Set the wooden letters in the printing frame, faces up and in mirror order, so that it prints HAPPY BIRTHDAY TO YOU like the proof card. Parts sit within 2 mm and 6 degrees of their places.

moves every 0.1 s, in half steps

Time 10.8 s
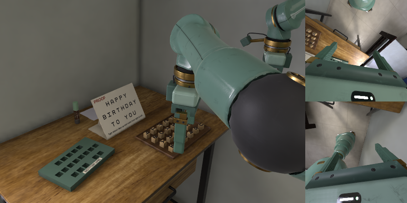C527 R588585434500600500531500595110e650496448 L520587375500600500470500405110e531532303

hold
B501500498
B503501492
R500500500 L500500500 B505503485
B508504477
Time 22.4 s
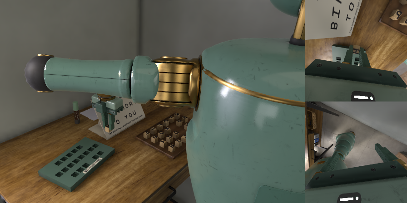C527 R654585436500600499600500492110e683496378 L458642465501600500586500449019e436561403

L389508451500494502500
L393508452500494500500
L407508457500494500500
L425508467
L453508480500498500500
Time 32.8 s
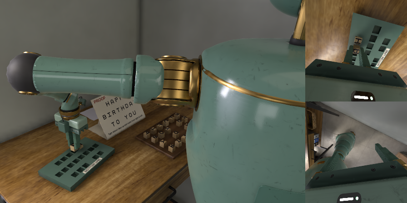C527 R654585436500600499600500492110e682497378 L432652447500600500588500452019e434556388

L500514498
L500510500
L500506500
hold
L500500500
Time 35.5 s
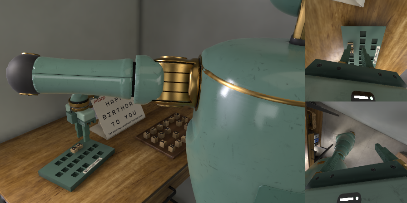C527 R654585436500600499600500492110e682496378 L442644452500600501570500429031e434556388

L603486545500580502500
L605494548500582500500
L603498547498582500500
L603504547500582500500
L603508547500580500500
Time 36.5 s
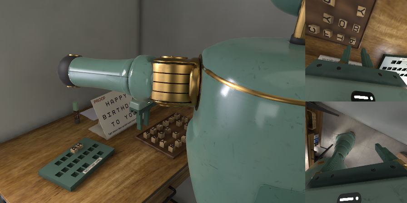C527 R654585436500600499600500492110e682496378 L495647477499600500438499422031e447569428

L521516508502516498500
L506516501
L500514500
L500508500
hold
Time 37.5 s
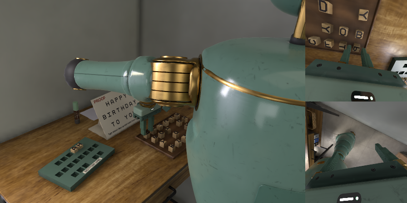C527 R654585436500600499600500492110e682496378 L498655478500600500431500427031e450572430

L500522500
L500512498
L500502498500500500469
hold
hold
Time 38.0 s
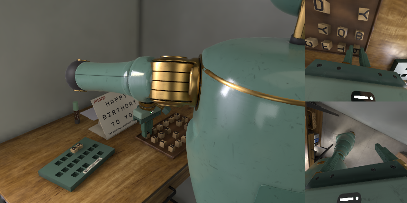C527 R654585436500600499600500492110e683496378 L498657478500600500431500428019e450574431

L500500500
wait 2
L500478500
L498458498
L489452492500492500500
L475454485500480500500
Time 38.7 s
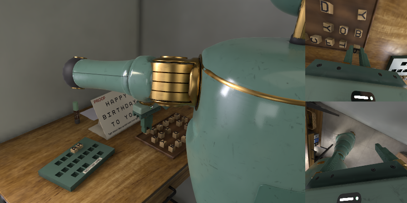C527 R654585436500600499600500492110e682496378 L497650477500600501433501426019e448570429

L445460471498458500500
L417468457498438500500
L400478447500424500500
L393486442500420500500
L391494441498418500500
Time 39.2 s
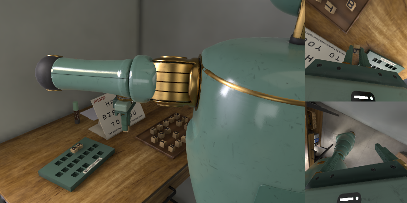C527 R654585436500600499600500492110e683496378 L475642466500600501484501401019e437563408

L393500444498418500500
L393504444500418500500
L393506444500418500500
L393508442500418500500e495476432
L395512444500420500500e499486443
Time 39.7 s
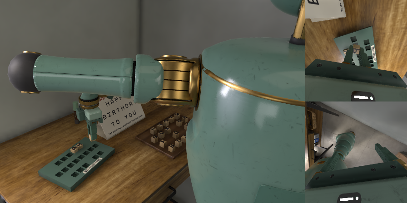C527 R654585436500600499600500492110e683496378 L445644450500600500558500419019e434555387

L408512451500430500500
L426512461500444500500
L454512476500466502500
L480512490500484502500
L495512497
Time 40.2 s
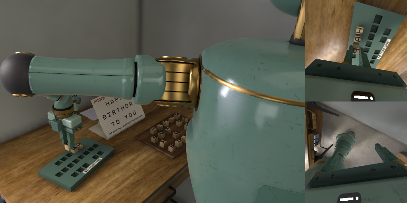C527 R654585436500600500600500492110e682496378 L429647442500600500587501451019e434553380

L498514500
L500508500500500500500
hold
hold
L502510500498500500500
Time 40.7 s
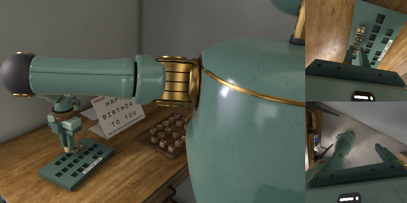C527 R654585436500600499600500492110e682496378 L428649441499600500588501452019e434554381

L502520500
L500520500
L500514500
L500512498
L500510498
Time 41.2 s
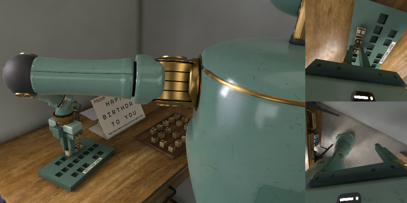C527 R654585436500600499600500492110e682496378 L429653442500600500588500452019e434555384

L500510498
hold
hold
L500502498
L500494498
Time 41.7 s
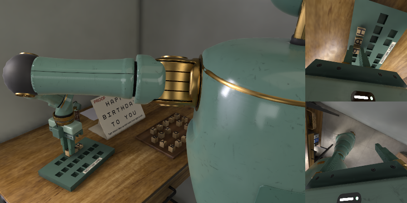C527 R654585436500600499600500492110e682496378 L429653441499600500588500452019e434555383

hold
hold
L500500498
L500504500
L500510500
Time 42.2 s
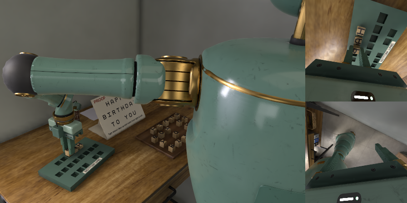C527 R654585436500600499600500492110e682496378 L429653441500600499588500452019e434555383

L500512500
hold
hold
hold
hold
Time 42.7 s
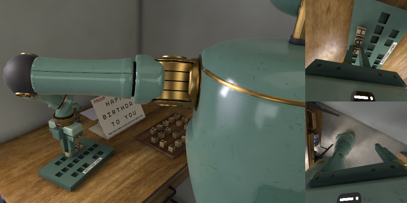C527 R654585436500600499600500492110e682496378 L429655441500600499588500452019e434555384

L500504500
L500508500500500500515
L500506500500500500512
hold
hold
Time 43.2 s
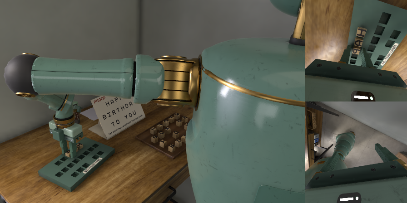C527 R654585436500600499600500492110e682496378 L429656441500600499588500452031e434556385

hold
hold
L500500500
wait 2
L500480500
L502462500502502500500
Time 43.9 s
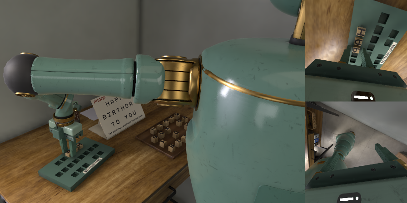C527 R654585436500600499600500492110e682496378 L428653441500600500588500452031e434555384

L512458502502506498500
L529462508500512500500
L561466520500528500500e500506502
L589472532500542500500
L609478538500552500500
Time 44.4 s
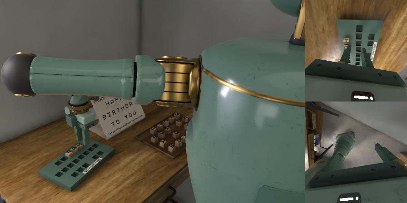C527 R654585436500600499600500492110e682496378 L444644447500600500573500432031e434554382

L616486540498556500500
L618494540500556500500
L618498540500556500500
L618498542500556500500
L618498542500556500500
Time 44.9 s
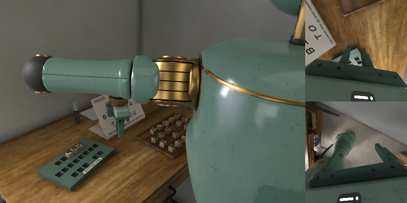C527 R654585436500600499600500492110e682496378 L476643458500600500528500404031e435561401

L618500540500554500500
L618500542500554500500e539528602
L616500540500556500500e551524604
L616500540500556500500e559520602
L618504540500556498500
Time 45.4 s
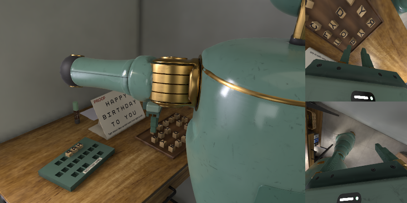C527 R654585436500600499600500492110e682496378 L508643469499600500476500403031e448569428

L618506542500556498500
L616510542500556500500
L614512539500554500500
L601514535502546498500
L580516528502538498500
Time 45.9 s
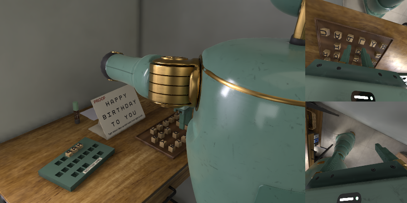C527 R654585436500600499600500492110e682496378 L538647479500600500434500425031e472573451

L548516516500524498500
L523516507500510498500
L505516503
L500514502500500500500
L500508500
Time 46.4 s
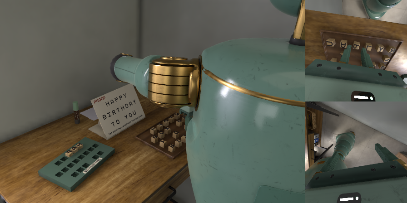C527 R654585436500600499600500492110e682496378 L543651481500600500428500431031e479575454

hold
hold
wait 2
L500512498
L500526498
L500528498
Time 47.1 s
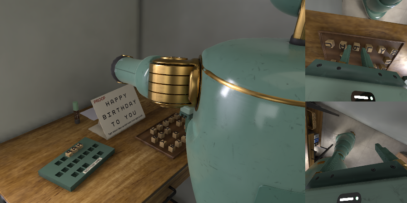C527 R654585436500600499600500492110e682496378 L543654481500600500428500431031e479577454

L500522498
L500512500
L498504500500500500469
hold
hold
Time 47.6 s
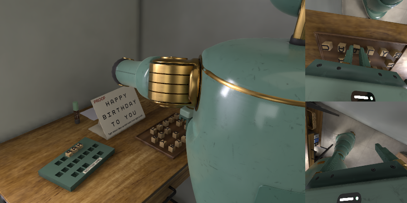C527 R654585436500600499600500492110e682496378 L543657481500600500428500431019e480579454

hold
L500500500
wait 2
L500478498
L498458498
L489450496500496500500
L474454489500488500500
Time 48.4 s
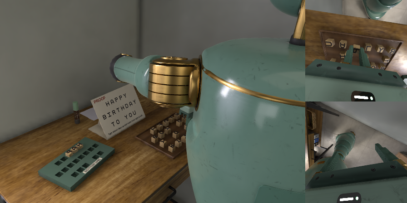C527 R654585436500600499600500492110e682496378 L542650480500600500429500430019e478575454

L445460479500474500500
L415468467500462500500
L398476459500454500500
L391486456498450500500
L391494456498450500500
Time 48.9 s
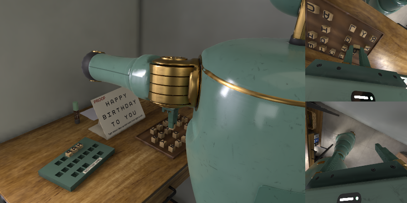C527 R654585436500600499600500492110e682496378 L520642472501600501457501410019e457570440

L390498458498450500500
L390500458500448502500
L391502456500448502500
L391502456500450500500
L390500458498450500500
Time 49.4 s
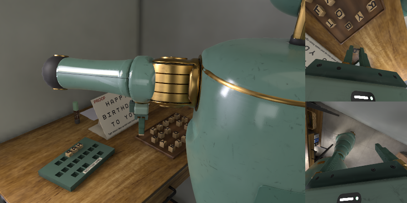C527 R654585436500600499600500492110e683496378 L490642460500600501504501400019e439565413

L392500458498450500500
L392500458500450500500
L390500458500450500500
L390502458500450500500
L392504458500450500500
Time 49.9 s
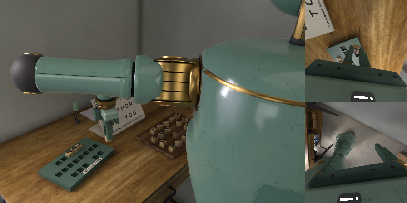C527 R654585436500600499600500492110e682496378 L460642449501600500549500413019e434556389

L392506458500450502500
L392510458498450500500e502488447
L394512458498452500500
L407512465500458500500
L424514471500466502500
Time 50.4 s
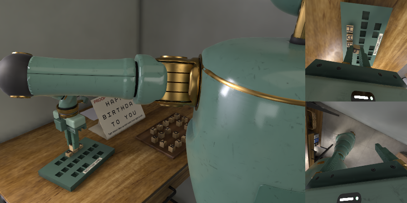C527 R654585436500600499600500492110e683496378 L432645438501600500582499443019e435552376

L455512483500480502500
L479512492500490502500
L494514499
L500514500
hold
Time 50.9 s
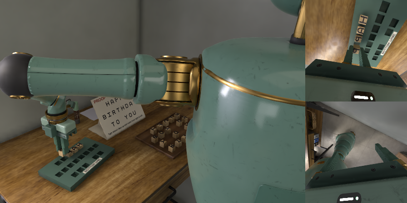C527 R654585436500600499600500492110e683496378 L425648436500600500588500452019e435553377

L500502500
hold
hold
L502508500
L502518500
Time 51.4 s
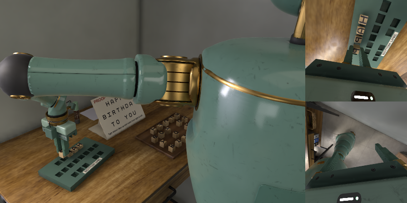C527 R654585436500600499600500492110e682496378 L425650436500600500588500452019e434553377

L502520498
L500514498
L500512500
L500512500
hold
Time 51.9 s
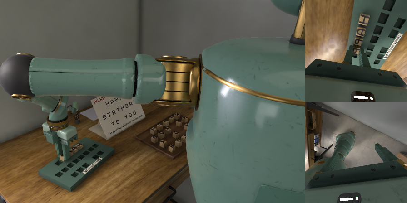C527 R654585436500600499600500492110e683496378 L426654435500600500588500452019e434554380

hold
hold
L500504500
L500508500500500500514
L500506500500500500512
hold
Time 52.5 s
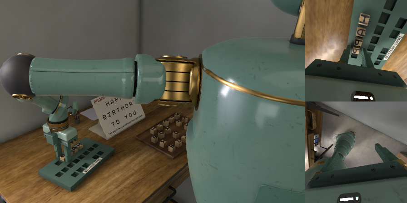C527 R654585436500600499600500492110e683496378 L426655435500600500588500452031e434554380

hold
hold
hold
L500482500
L502464500
L512458502500494500500
